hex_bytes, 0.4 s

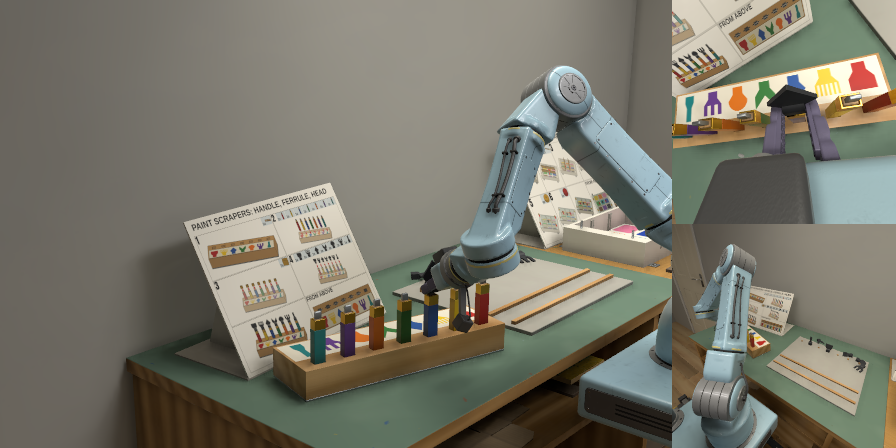R 166 524 1533, -42 57 70, 86 0 51, 21. Base. Camera 1526, 0 26 97, 100 0 0

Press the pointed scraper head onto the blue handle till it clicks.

7A78068477FF8107FFFFB800800800
